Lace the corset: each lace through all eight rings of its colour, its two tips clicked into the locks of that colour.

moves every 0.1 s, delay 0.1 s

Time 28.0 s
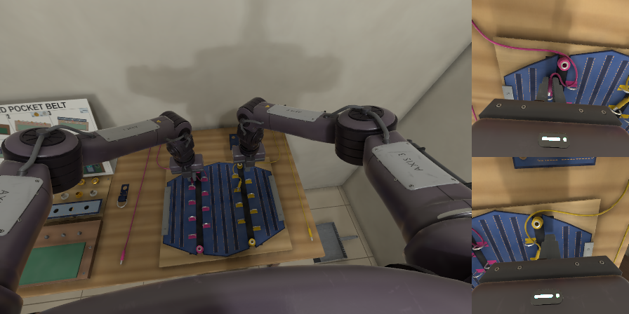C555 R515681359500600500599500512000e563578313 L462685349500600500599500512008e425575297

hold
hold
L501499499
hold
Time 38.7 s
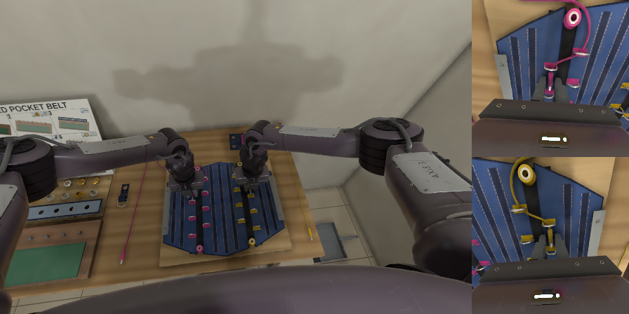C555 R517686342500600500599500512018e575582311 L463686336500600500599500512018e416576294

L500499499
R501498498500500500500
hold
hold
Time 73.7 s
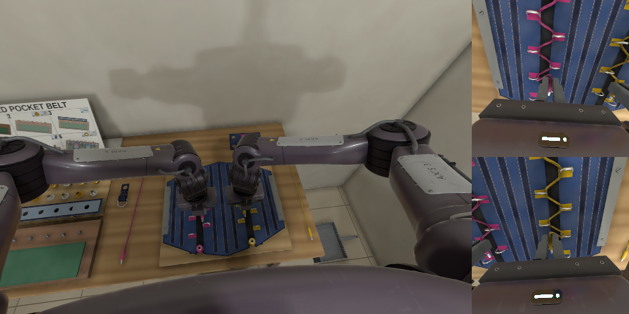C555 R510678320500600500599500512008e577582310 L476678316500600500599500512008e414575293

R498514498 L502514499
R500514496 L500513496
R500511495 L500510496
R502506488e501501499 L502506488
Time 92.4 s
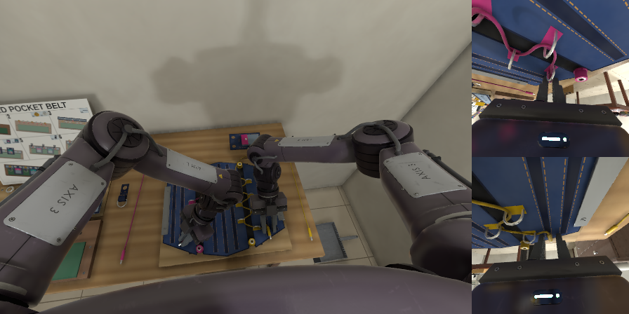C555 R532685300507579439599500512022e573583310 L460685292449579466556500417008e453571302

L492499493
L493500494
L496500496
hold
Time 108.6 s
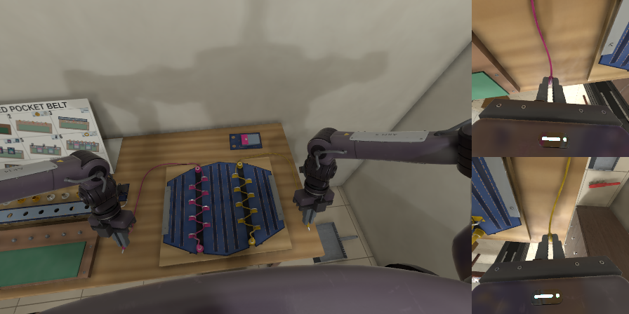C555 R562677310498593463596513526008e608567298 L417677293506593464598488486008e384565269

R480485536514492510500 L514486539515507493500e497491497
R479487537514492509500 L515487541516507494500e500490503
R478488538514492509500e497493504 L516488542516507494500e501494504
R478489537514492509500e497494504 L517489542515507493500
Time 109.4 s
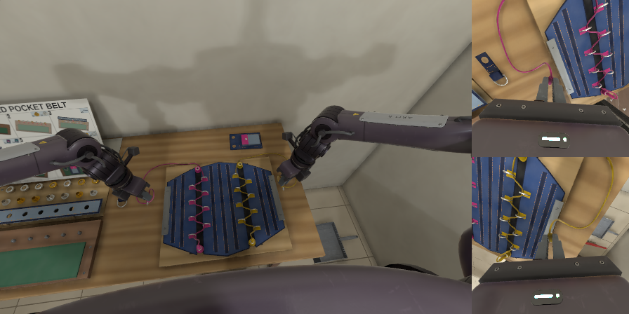C555 R544668339476597498582521554008e609562298 L431669326521598504590482461008e383561268

R477498524515492509500 L521498531516507494500
R476498524514492509500 L522499529515507493500
R475499524514492510500 L523499529515506493500
R475500523514493510500 L525500529516506493500e507509508
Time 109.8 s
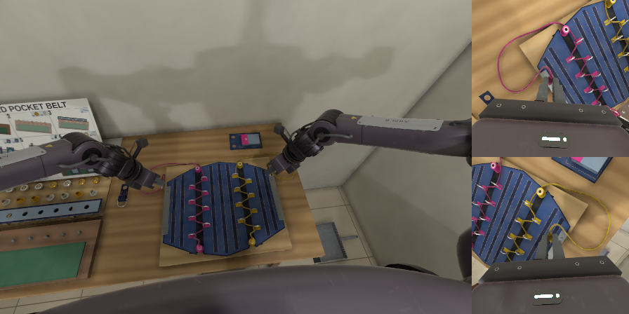C555 R533668351462591515571519568008e609565298 L440668340532592523583484447008e384564269

R474501520514493509500 L526501528516507493500
R474501519514492509500 L526501525516507493500
R474502517514492510500 L527502522515507493500
R474503514515492510500 L527503520516507493500
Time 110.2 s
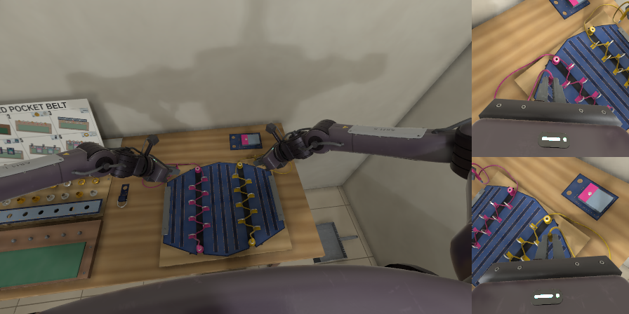C555 R520669361445578529558512580008e605571299 L453669353546579541575490434008e388570272

R476504511514493509500 L527505517515506493500
R480506507512494508500e487515504 L523507512513505495500
R485508503510495506500 L518507508511504496500
R489507501507496505500 L513506505508503497500
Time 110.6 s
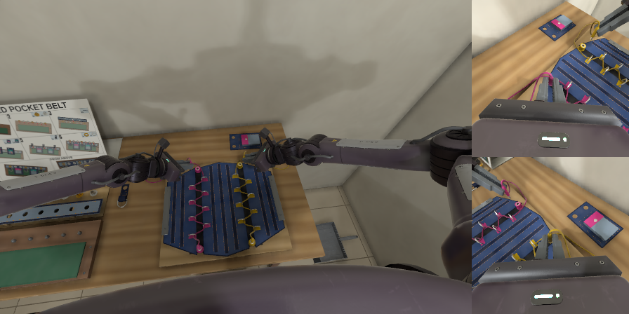C555 R511672365433565536549502587008e601578300 L463672359556565551568498427008e392578274

R493505500504497503500 L509504502505502498500
R496501499 L505502500502501499500
hold
hold
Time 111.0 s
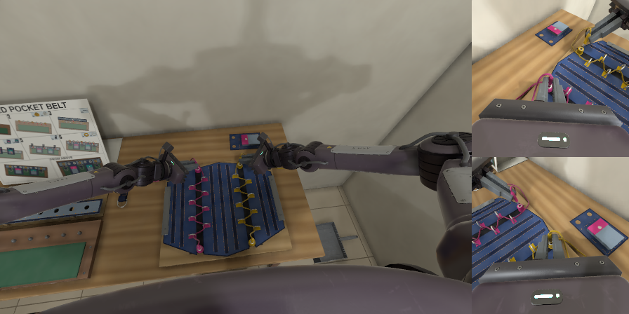C555 R509673365431562537547500588008e599580300 L466674360558562553567500426008e394581274

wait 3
R500502500 L499501500
R499505500 L499504500
R499507499 L500506499
R500507499 L499507499
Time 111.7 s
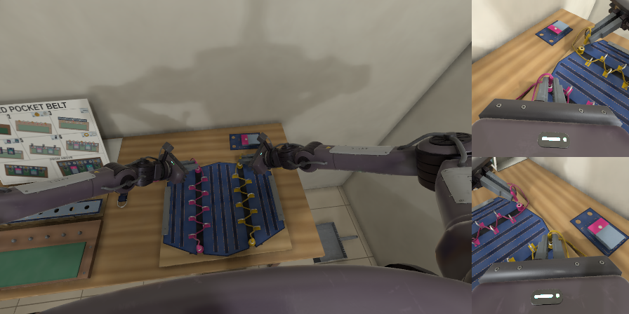C555 R509675366431562536547500588008e599581300 L465675361558562553567500426008e395581275

R501508498 L499508498e506503505
R503508498500500499500 L498508497499500501500
R503510497499500498500 L497511496498500502500
R504512497 L496513496
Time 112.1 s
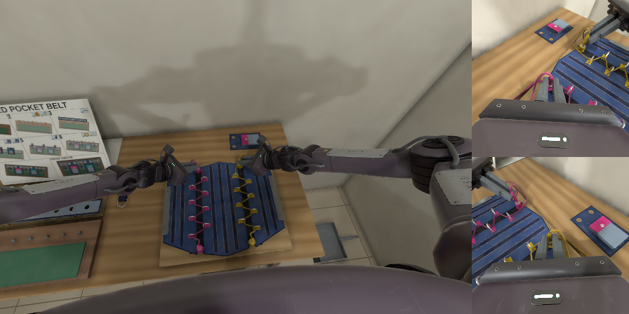C555 R508677366430562537547500588008e597583301 L465677361559561553567500426008e396582276

R505514496498500497500 L495515495497500503500
R506516495497500495500 L495517494496500504500
R506515496 L495515495
L496513495
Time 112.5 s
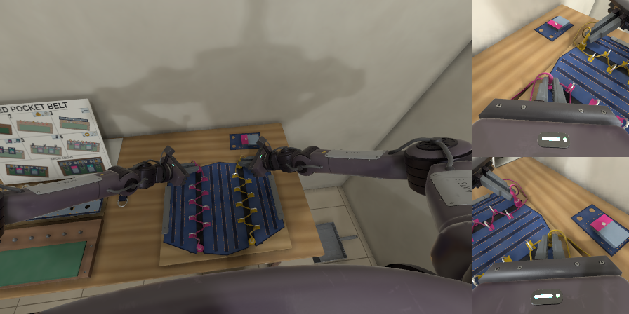C555 R509679367431562537547500588009e596584302 L465679362559561553566500425008e397584278

hold
hold
R503508497498501498500 L497509497497499502500
R501503498499501499500 L499504498498499501500
R500500499499500500500 L500501499499500500500
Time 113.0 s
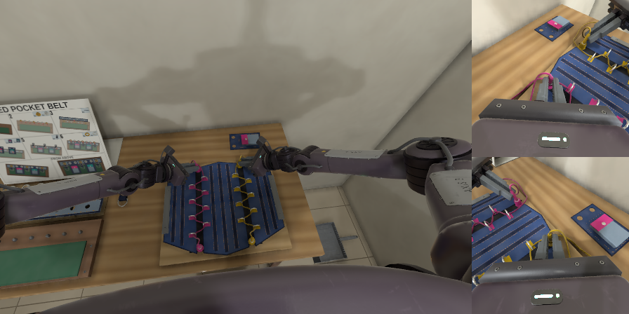C555 R509679367431562537547500588008e596584302 L465679362559561553567500425008e397584278

R499498500500500500500 L501499500500500500500
L501498500
R499497500
L501498500501500500500
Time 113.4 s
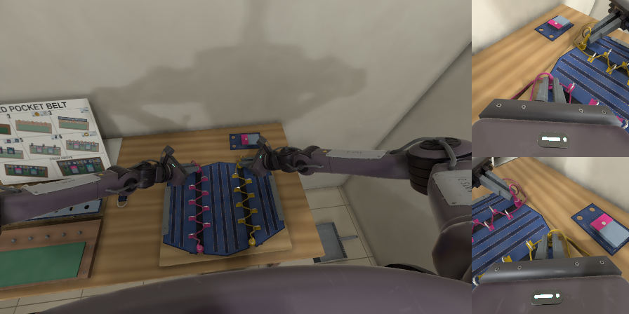C555 R509679366431562537547500588008e597584300 L465679361559562552567500426008e396583276

hold
R499497500501500501518 L501498500501500500518
hold
hold
hold
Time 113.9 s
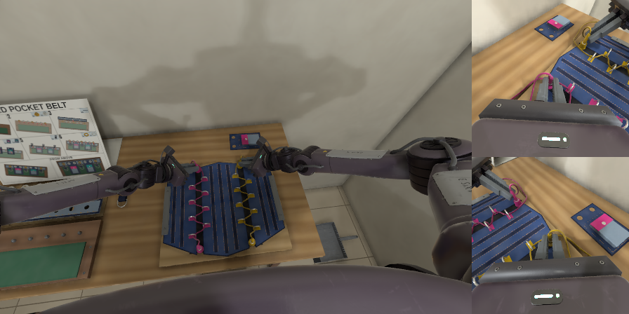C555 R509679366431563537547500588008e597584300 L465679360558562552567500425008e396583276

hold
R501501497
R503500497 L498498497
R510493494 L492492492
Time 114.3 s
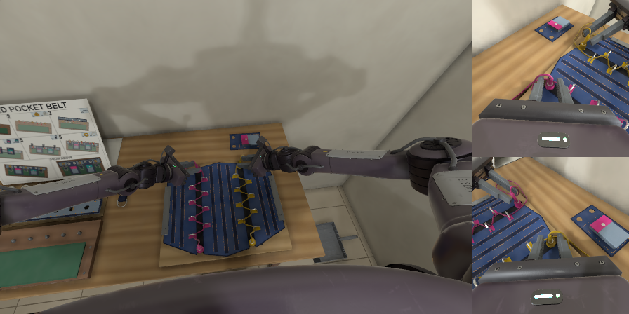C555 R508678366431562537547500588026e597584300 L465679361559562553567500425026e396583276

R517484490 L486485486
R523476487e523480492 L481477482
R524470486 L480470481
R523467488 L480466483
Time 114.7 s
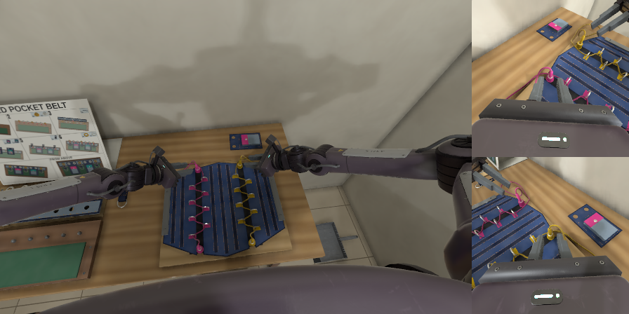C555 R518669361431562537547500588026e608576295 L457669354558562553567501426026e387576268

R521467490 L482466486
R517469493 L486469490e487480486
R512474496 L490474492
R508481498 L493481495
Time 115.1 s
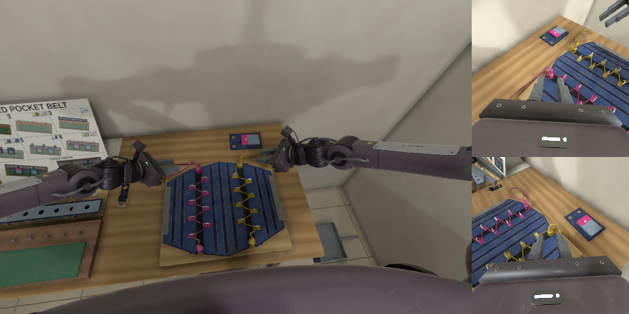C555 R525657359431562537547500588026e616569290 L451657350558562553567501426026e381568261

R505487498 L496487497
R502493498 L498493498
hold
hold
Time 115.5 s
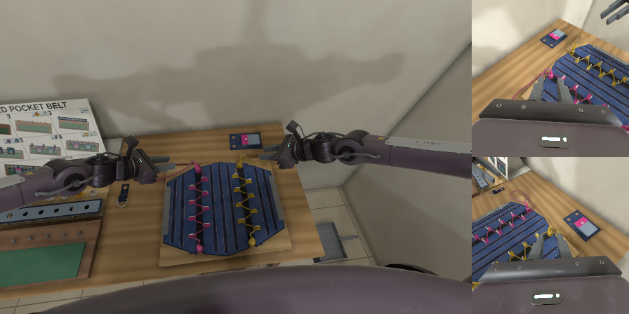C555 R527652358431562537547500588026e619566287 L450652349559562553567500425026e379565257

hold
hold
hold
hold
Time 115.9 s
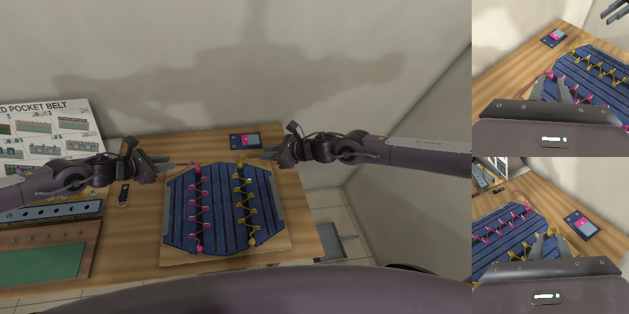C555 R527652358431562537547500588026e619566287 L450652349559562553567500425026e379565257

hold
hold
hold
hold
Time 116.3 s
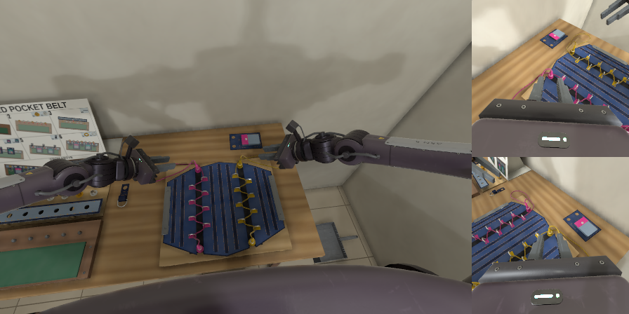C555 R527652358431562537547500588026e619566287 L450652349559562553567500425026e379565257

done
